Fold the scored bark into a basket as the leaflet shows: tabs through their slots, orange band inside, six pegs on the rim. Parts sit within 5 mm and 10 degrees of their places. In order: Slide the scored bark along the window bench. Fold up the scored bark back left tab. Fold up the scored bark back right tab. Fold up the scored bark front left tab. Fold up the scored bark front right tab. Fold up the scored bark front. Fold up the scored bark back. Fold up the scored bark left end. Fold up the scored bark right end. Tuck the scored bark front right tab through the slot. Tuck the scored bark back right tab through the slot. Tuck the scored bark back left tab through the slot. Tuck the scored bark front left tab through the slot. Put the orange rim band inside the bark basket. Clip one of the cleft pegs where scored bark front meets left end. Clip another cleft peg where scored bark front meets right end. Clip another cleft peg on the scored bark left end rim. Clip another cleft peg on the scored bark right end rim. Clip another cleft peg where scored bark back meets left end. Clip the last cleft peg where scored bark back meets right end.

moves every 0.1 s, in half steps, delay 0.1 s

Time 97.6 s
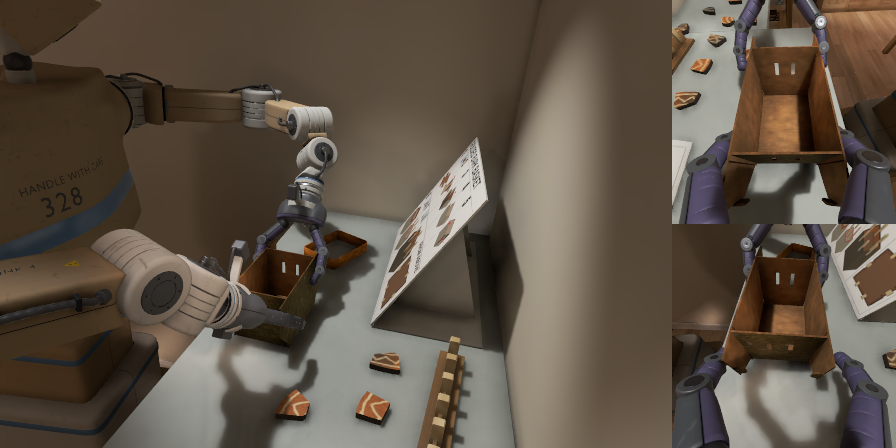C524 R474606396519564574597500475117t500432646i500566647e420550306 L482605427482571432403500525092t500556647i500448648e457549517

Lt500490500i500514499
Lt500490500
hold
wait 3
L497496499
hold
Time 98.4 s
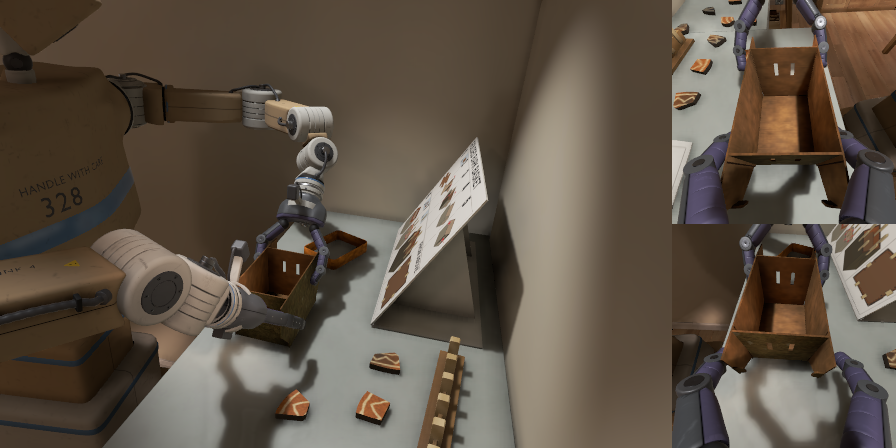C524 R474606396519564574597500475117t500432646i500566647e420550306 L482605427482571432403500525091t500555646i500448647e457549517

hold
R489494502497502502500
R480492502492502503500
R471492503489502502500
R464492508489502502500
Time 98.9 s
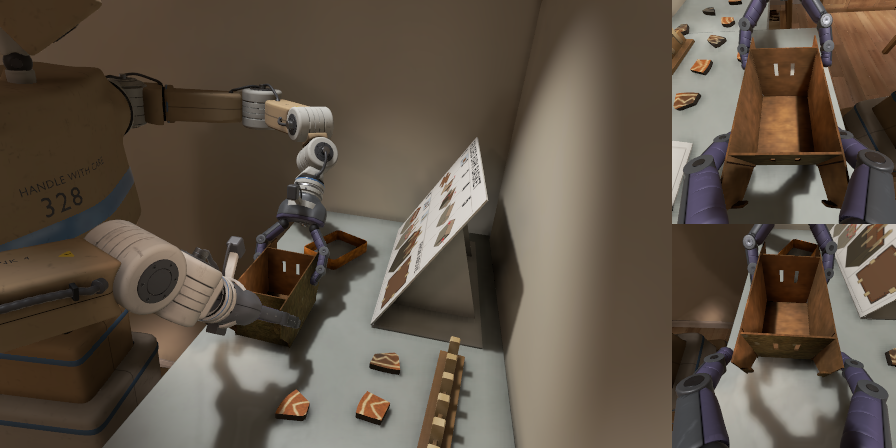C524 R471606396519568571597500474117t500432646i500566647e419548306 L482605426482571432403500525091t500555646i500448647e457549517

R465492512491502501500
R469496514
R475498517i500495502
R480498521i500492503
R487498523i500489504e512520511
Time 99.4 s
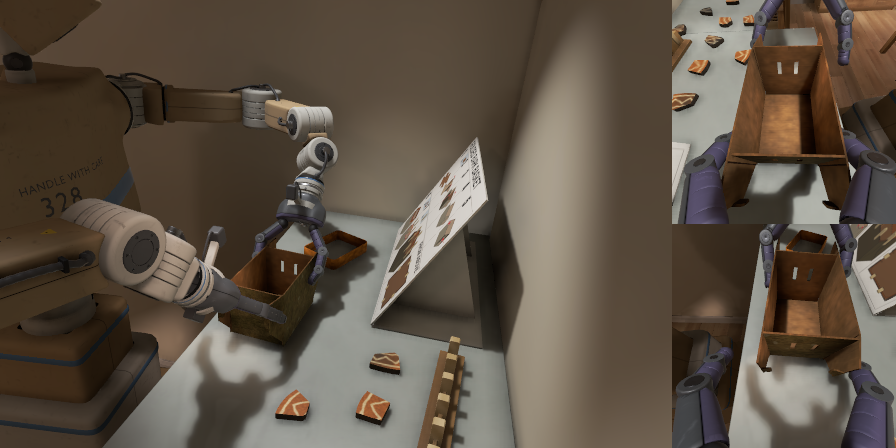C524 R464605399520571568596499472126t500432646i500576644e420547306 L481605427481571432404500527092t500558645i500450647e457549517

R490498524i500486504e515536514 Li500511500
R492498520i500483505e510532510
R495498513i500483505e510518510 Lt500485501i500513500
R496496508i500483504e507506507
R497496502i500482504e501506502
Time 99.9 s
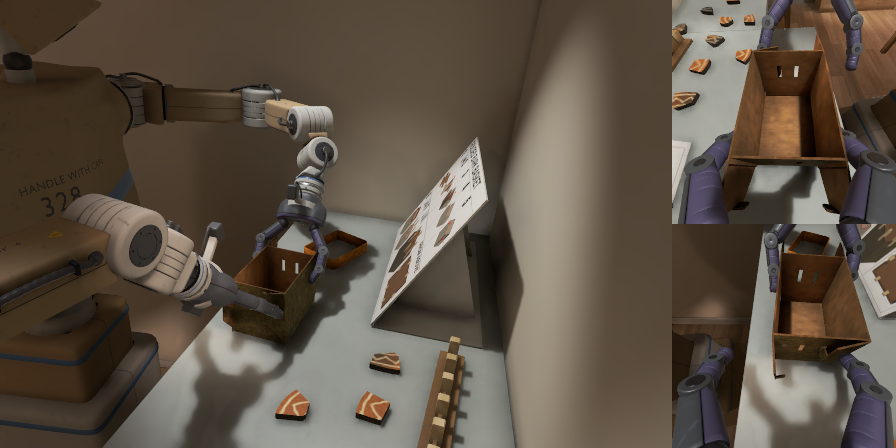C524 R464605402520571567596500471124t500432646i500573645e421553307 L481605427481571432403500526091t500558645i500450647e457549517

R502498492i500481504e500502500
R510498483i500482504
R529498475
R545498474i500492502
R553498478i500498501
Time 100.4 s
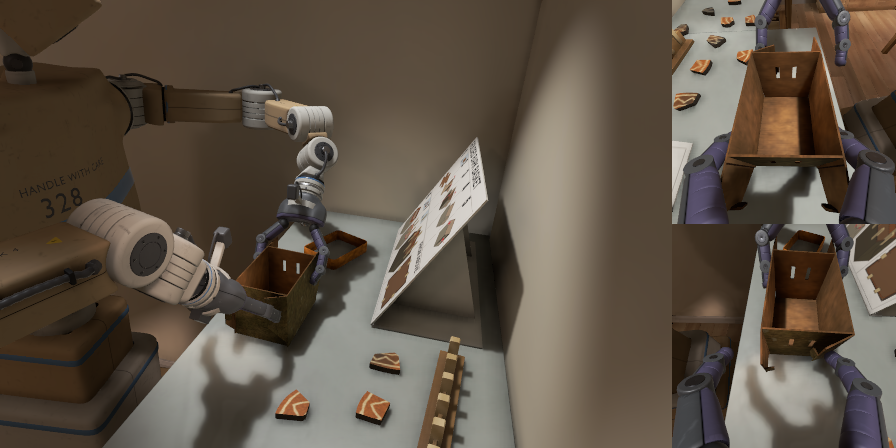C524 R470605396519571568596500473105t500433646i500554649e420553307 L482604427482571432403500525091t500555646i500448647e457549517

R554498483i500507499
R545498491i500511498
R534496496i500511498
R526496502i500507498
R522496507
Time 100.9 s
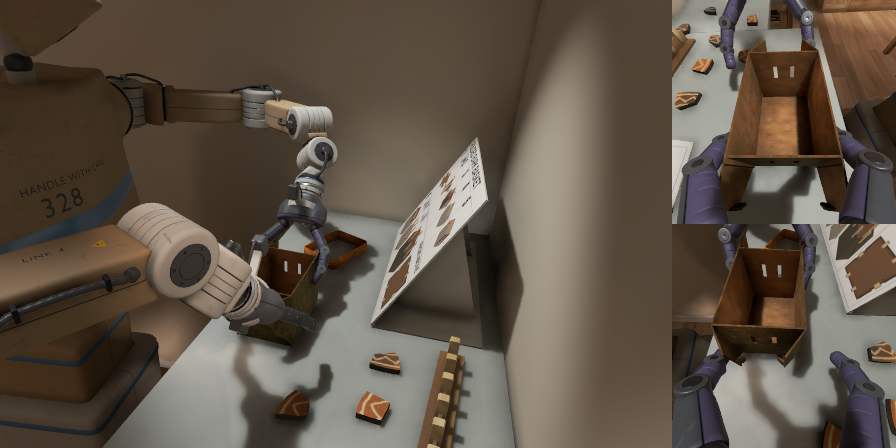C524 R481605394519571568596500474119t500429645i500565647e425552311 L482605427483571431403500524091t500553646i500446646e457549517

R518496512 Lt500491500i500518500
R512498514t500505501
R508498512t500507501
R504496509t500507501
Rt500507502
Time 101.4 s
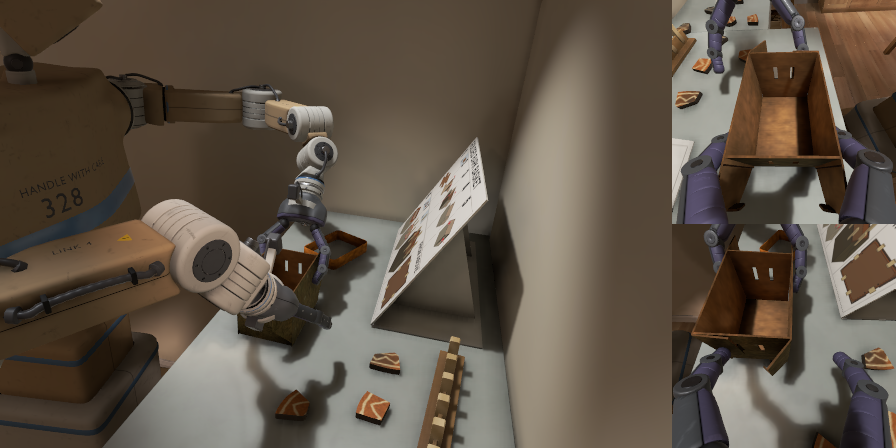C524 R484605396518571568597500474120t500430645i500566647e428552314 L482605427483571432403500524091t500553646i500446646e457549517

R497496502t500508502
R494496495t500508502
R489496488t500507502
R485498486
R487498487t500499500
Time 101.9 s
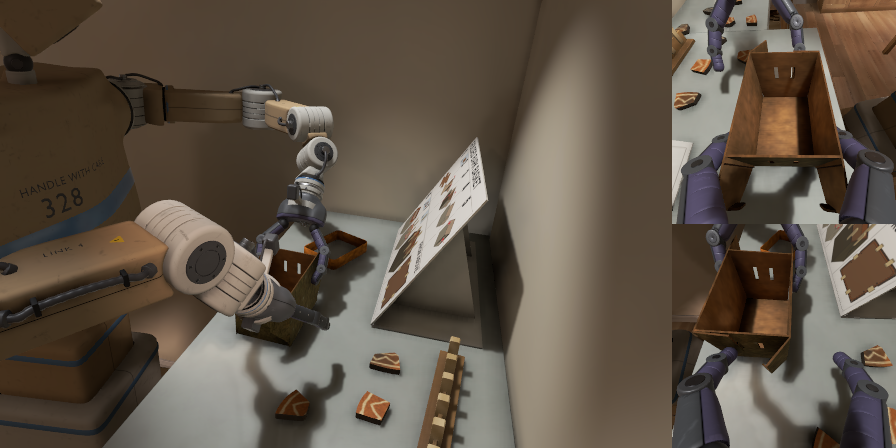C524 R483605394519571568596500473112t500438647i500566647e426552312 L482605427482571432403500525091t500554646i500447646e457549517

R491498494t500496499
Rt500496499
Rt500497499
hold
Rt500499500
R488496503
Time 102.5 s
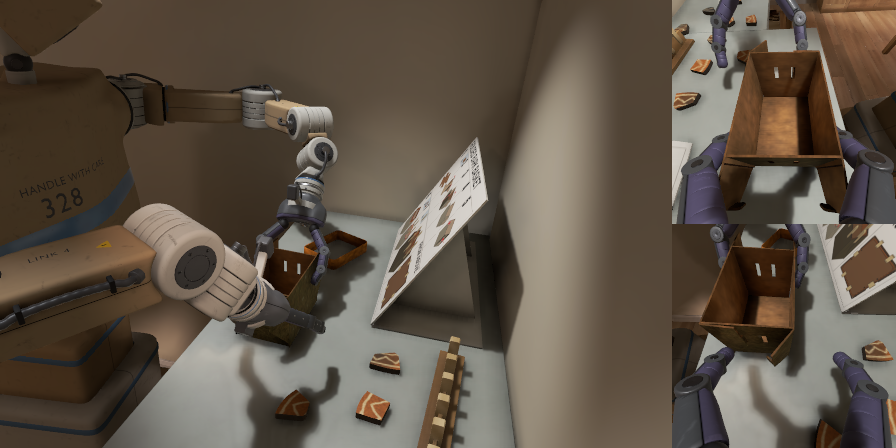C524 R482605393519571568596500473116t500433646i500566647e425552311 L482605427482571432403500525091t500554646i500447646e457549517

R476496507
R459498511500502500500e487498487
R445498516
R441496516
R445498516 L498498501
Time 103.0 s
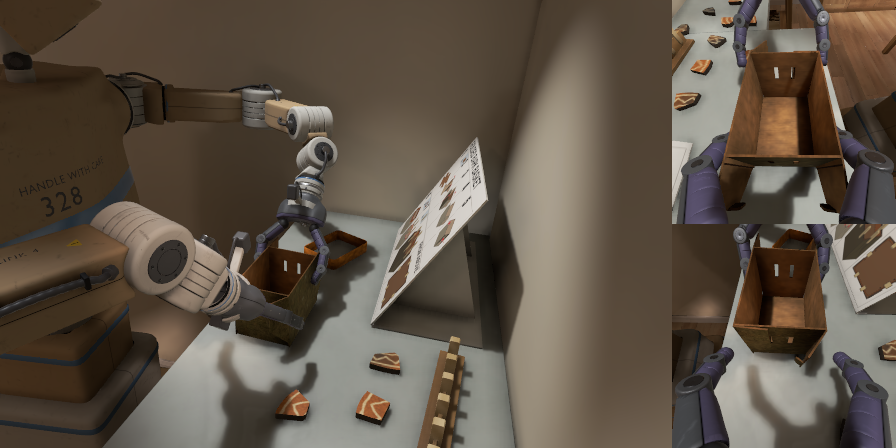C524 R471605396520571568596499472117t500433646i500566647e420553307 L482605427482571432403500525091t500554646i500447646e457549517

R457498515
R468496517
R478496520501500502500
R485498520
R490498521e511526512
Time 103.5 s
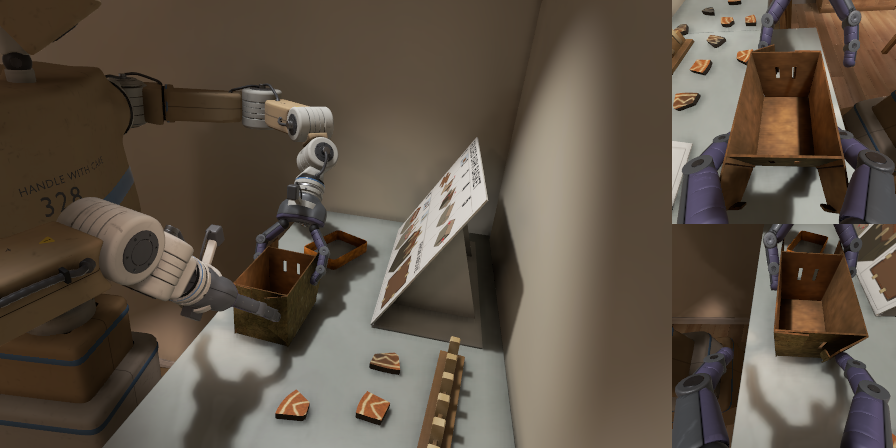C524 R463605400520571568596500472120t500433646i500569646e420554306 L482605427482571432403500526091t500555646i500448646e457549517

R495498521i500496502e516538520
R497498517i500494502e511534516
R497496514e509522513
R497496507i500490503
R497496499i500489503
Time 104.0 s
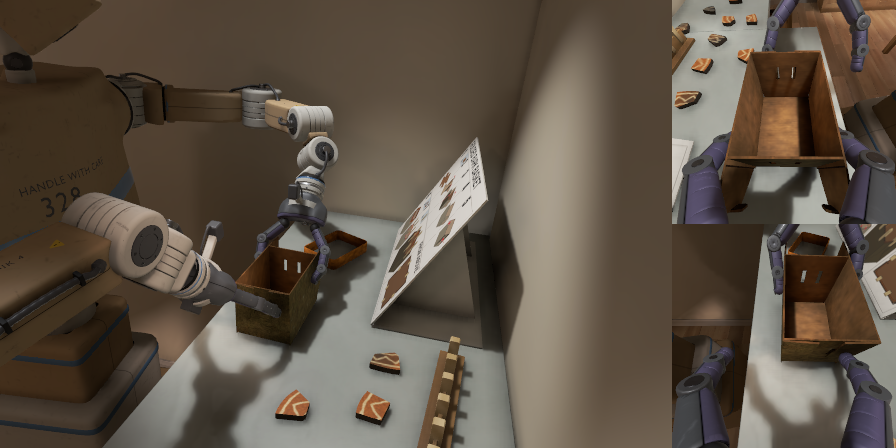C524 R463605403521571567596500470123t500433646i500572645e421560309 L482605427482571432403500525091t500556646i500448646e457549517

R499498491i500488503
R499498484i500488503
R499498481
R500496483i500500501
R499496491i500505499
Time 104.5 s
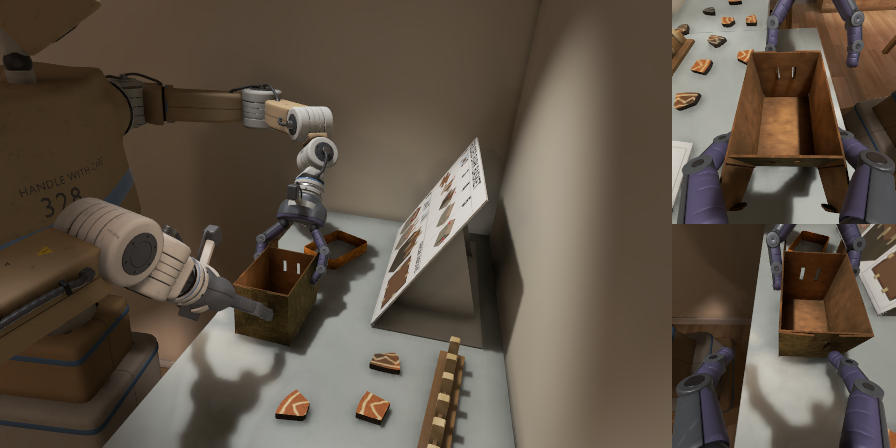C524 R463605399520571568596500472111t500433646i500560648e419560306 L482605426482571432403500525091t500555646i500448646e457549517

Ri500506499
hold
Ri500502499
R500498500
R507498500
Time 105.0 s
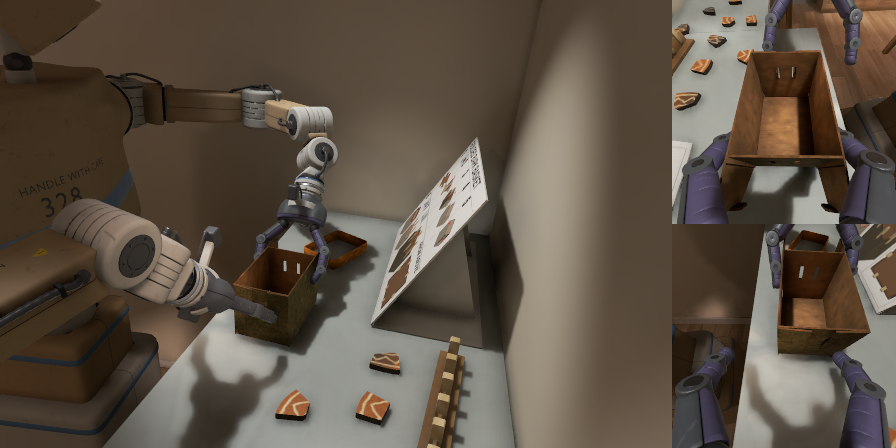C524 R463605398520571568596500472116t500433646i500566647e418560306 L482605426482571432403500525091t500555646i500448646e457549517

R517496496
R529494492
R539494493499502498500
R535496505
R525496519
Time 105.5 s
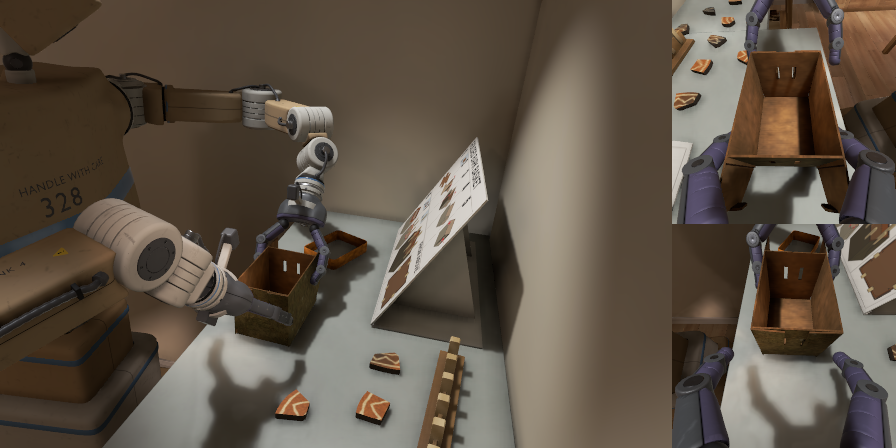C524 R472605397520571568596500471117t500433646i500566647e422559309 L482605426482571432403500525091t500555646i500448646e457549517

R519496538
R516498552t500507500i500494500
R512498550t500513500i500488500
R510496539i500488500
R504496524t500507500i500490500
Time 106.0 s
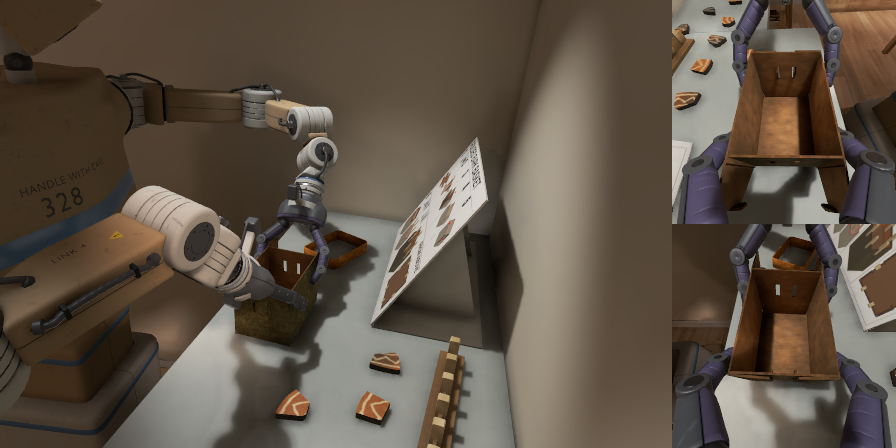C524 R476604407520571568596500472099t500442646i500558647e428560316 L482605427482571432403500525091t500555646i500448646e457549517

Rt500501500i500495500
R497498502t500494500
R498498501t500499501i500492501 Lt500491501i500512501
Rt500504502i500486501 Lt500497500i500504500
Rt500506501 Lt500501500i500499500
Rt500510500i500483499 Lt500503500i500497500
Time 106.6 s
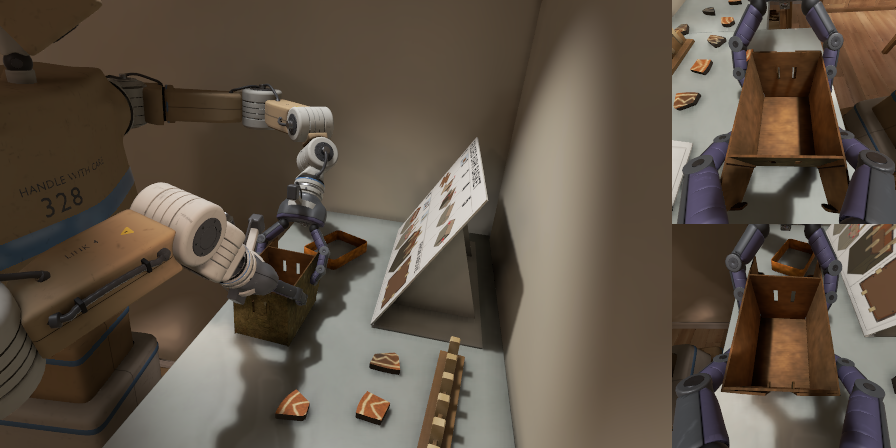C524 R477604409521571568596500471092t500443647i500551647e430560319 L482605427482571432403500525092t500557645i500448646e457549517

Lt500504500i500495500
Rt500509500 Lt500512500i500486500
Lt500511500
Ri500485500 Lt500505500i500492500
hold
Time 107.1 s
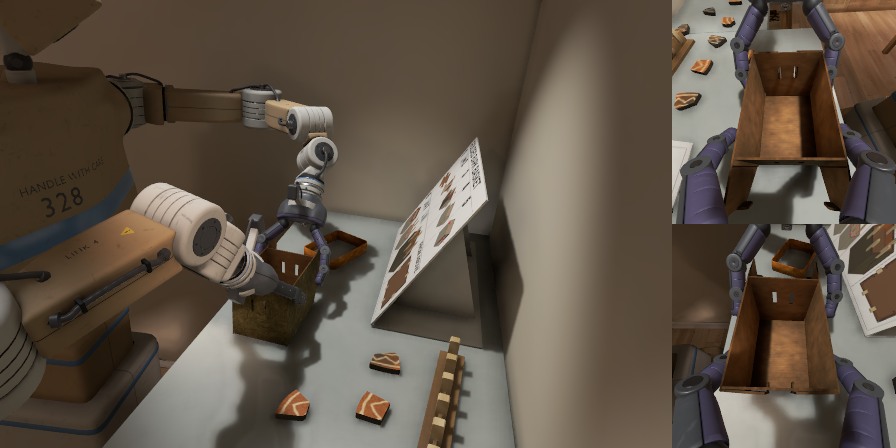C524 R477605409520571568596500471091t500443646i500550647e430560319 L482605427482571431403500525118t500570645i500435647e457549517

Lt500498501
hold
Lt500499500
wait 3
L497498502
L499498506
L502498518
L505498533500502500500
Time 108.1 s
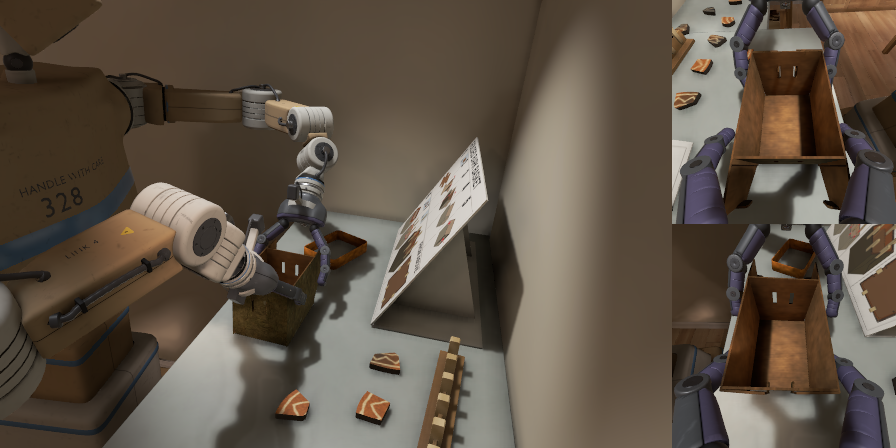C524 R477605409521571568596500471091t500443646i500550647e430560319 L482605427482571432403500525117t500567646i500433647e457549518

L508498548500504500500
L512498557500504500500
L512500550500504500500
L508500540500504500500
L502498520
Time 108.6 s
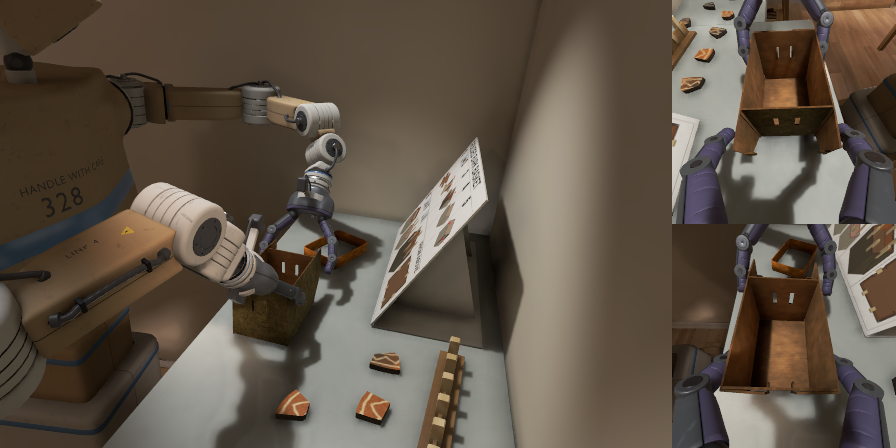C524 R477605409521571568596500471091t500443646i500550647e430560319 L486605440480570432404500528117t500567646i500433647e455548523

hold
hold
L497496499
hold
R497496499
hold
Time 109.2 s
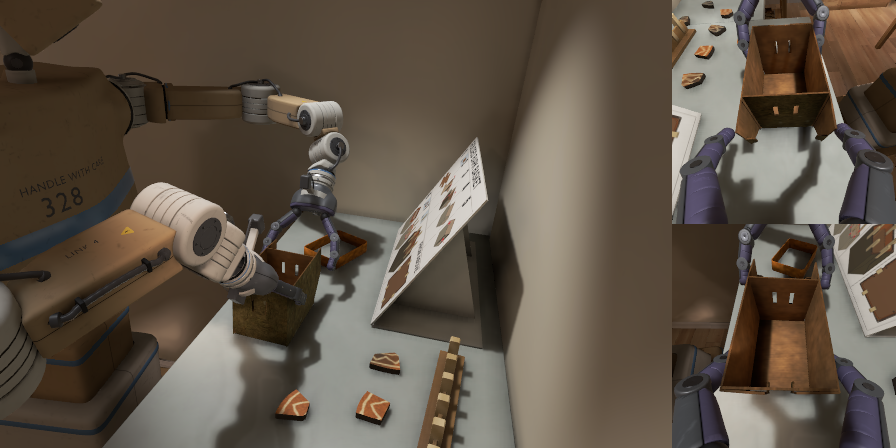C524 R477604409521571568596500471091t500443646i500550647e430560319 L486605442480571432404500529117t500567646i500433647e455547524

hold
L488498501
L480498502
L469498504500498500500
L462496504
L462498504500498500500
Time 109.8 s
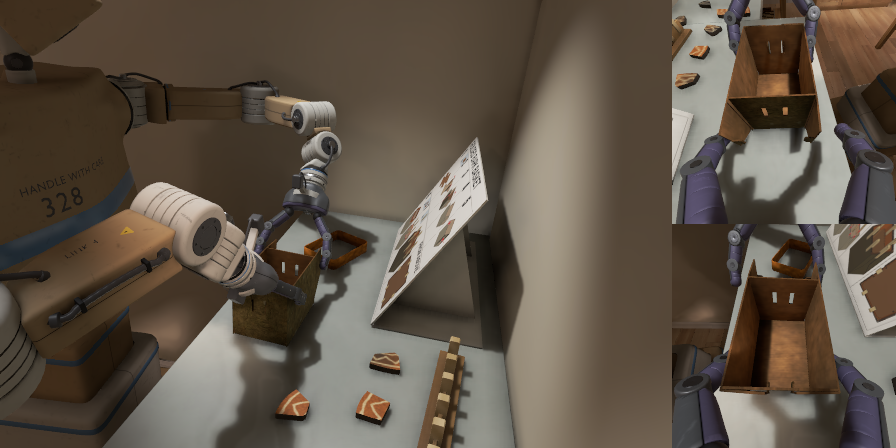C524 R476604409520571568596500471091t500443646i500550647e430560318 L480605442480571432404500528118t500567646i500432646e453549529

L464498501
L471498496
L475498493i500505501
L480496489500502500500i500506501e502496496
L484496487i500507502
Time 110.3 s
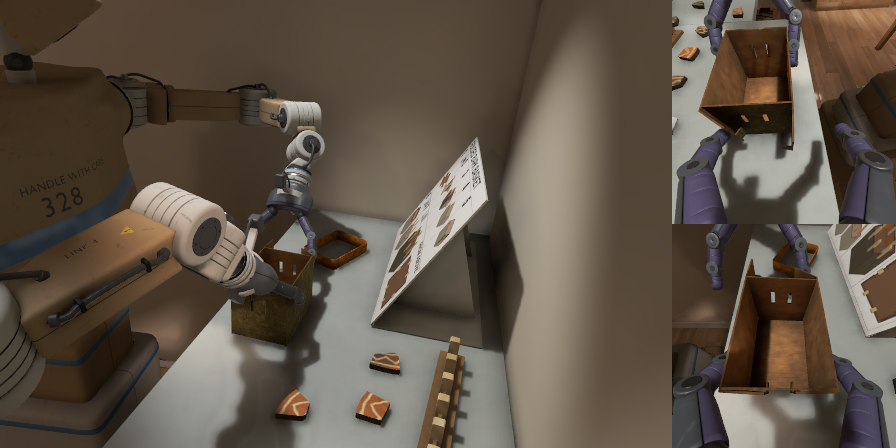C524 R476604409520571568596500472091t500442646i500549647e430560318 L474605441481571432404500527121t500567646i500430645e452551532

L489498488i500508502
L493498493
L496498498i500507502
L499498503i500507502
L510498508i500507502
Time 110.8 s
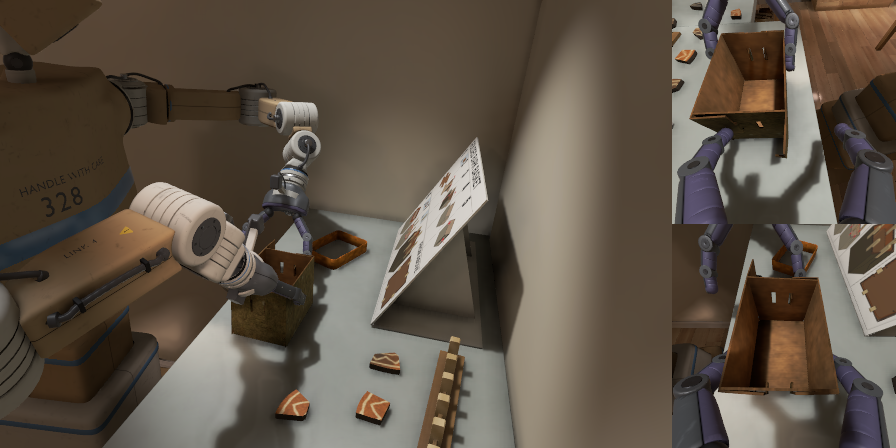C524 R476604409520571567596500471091t500442646i500549647e430560318 L473605440481571432404500527118t500567646i500432646e452551532

L522498511i500506502
L540498509i500499500
L552496501i500496499
L555496491
L553496485i500497499
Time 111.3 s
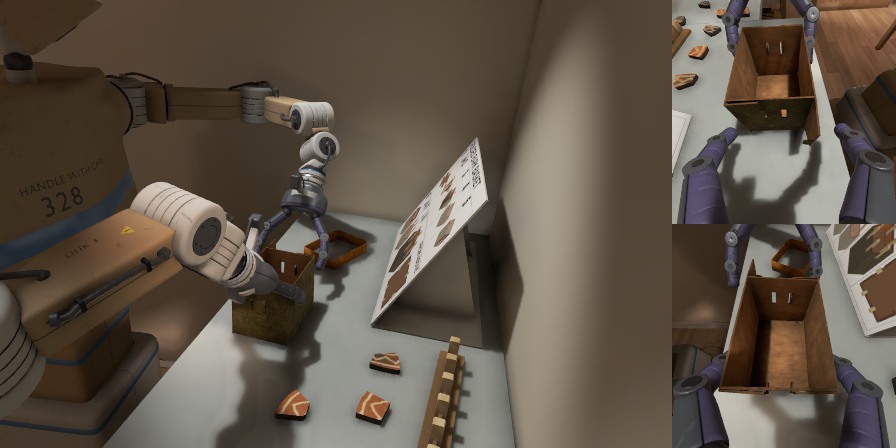C524 R477605409521571567596500471091t500442646i500549647e430560319 L485605441480570432404500528115t500567646i500435647e455548524

L543498485
L530498487
R496496501 L520496486
L513496484t500496501
L506498481
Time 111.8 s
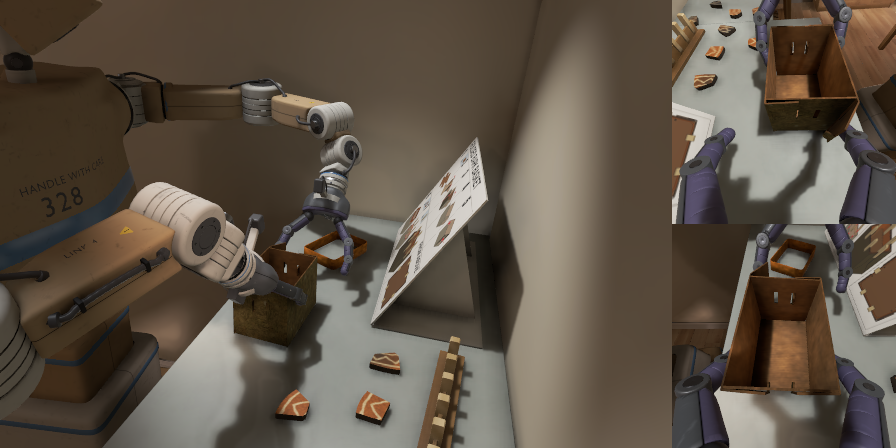C524 R477604409521571567595500470091t500444646i500551647e430560318 L493605437480571432404500528120t500571645i500434647e458545513

L502498482t500494502
L500496486
L498496489t500494502
L497498495t500494502
L496498501
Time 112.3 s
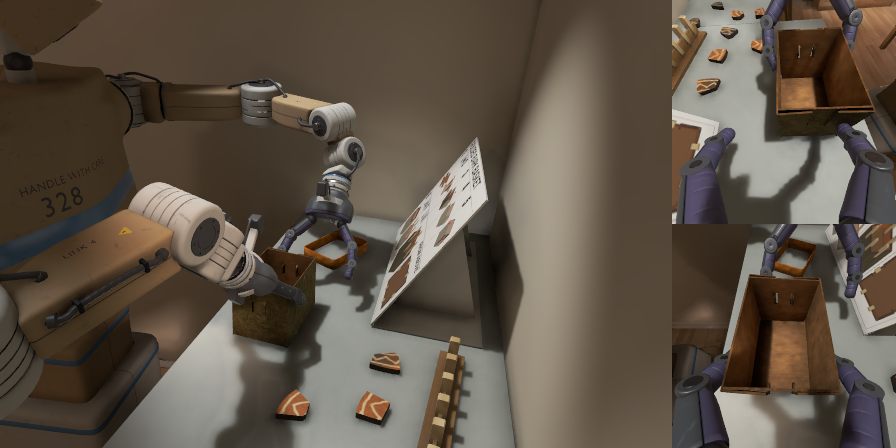C524 R477604409521571567596500471091t500444646i500551647e430560318 L494605434480571432404500528118t500569646i500434647e458545509

L495498511t500494502
L494498519
L493500522t500499500
L492498517t500503499
L495498511
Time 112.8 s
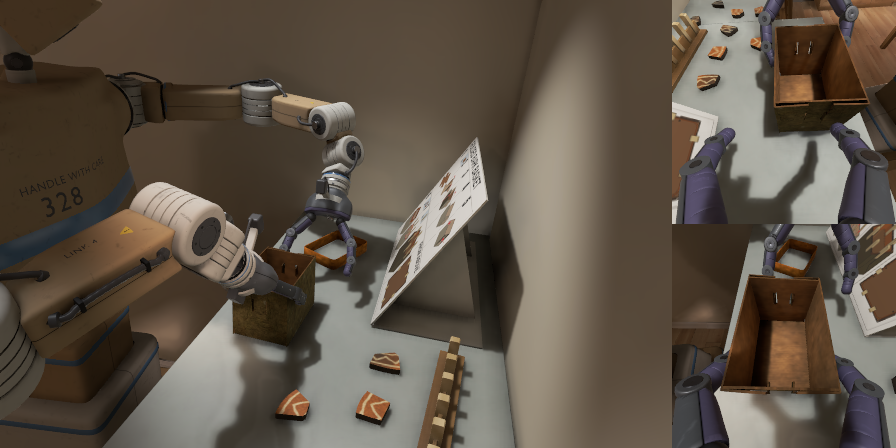C524 R476604409521571568596500471091t500444646i500551647e430560318 L494605437481571432404500528113t500563647i500434647e458545512

Lt500503499
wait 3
L496496501
hold
hold
L496498501
hold
hold
Rt500507501i500488500 L490490507503500498500
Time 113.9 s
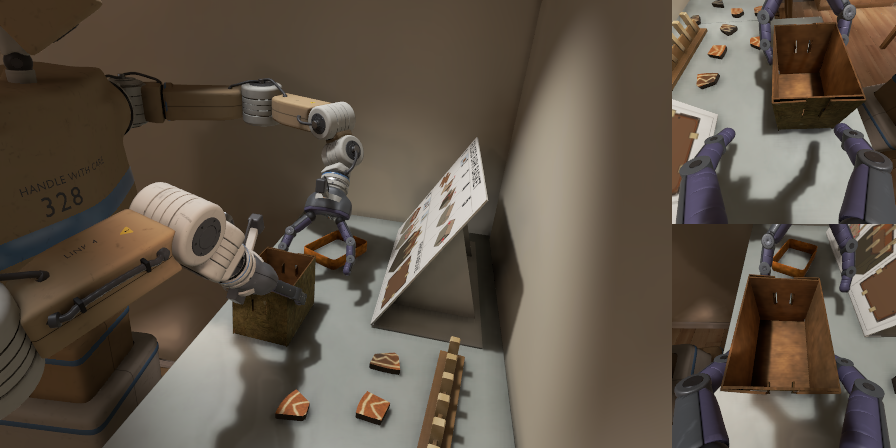C524 R476604409521571568596500471091t500444646i500551647e430560318 L494605438481571432404500528117t500567646i500434647e458545514

Rt500502500i500496500 L484480516508500497500
Rt500499500i500501500 L475464527512500497500
Rt500497500i500503500 L468454534517500496500e490458528
Rt500495500i500505500 L469456533518500495500e490456521
R498492501t500494500i500509500 L475464527515500497500e492464510
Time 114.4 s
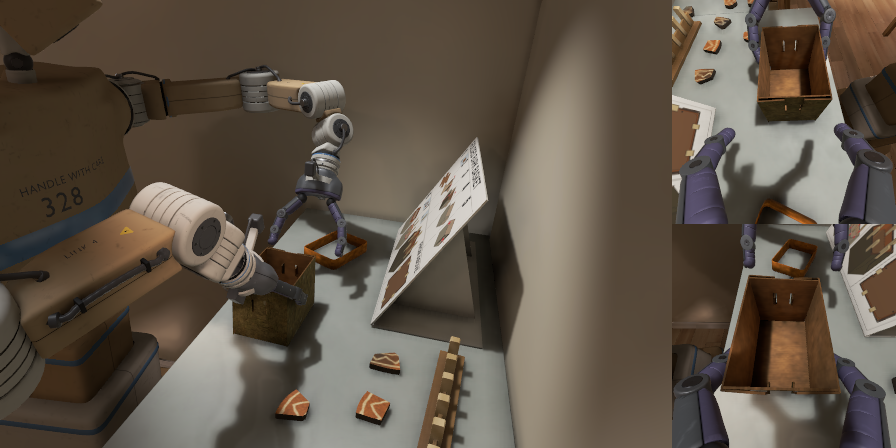C524 R476604409521571568596500471096t500441646i500553647e430560318 L489597444484578440404501527117t500567646i500434647e456540520

R497480502497500502500t500498500i500507500 L485478517509500499500
R496466505494498502500t500501500i500504500 L491490508
R498454508491498501500
R498450508489498502500t500510500i500495500e523472530
R497458507492498503500t500514500i500489500e523488533
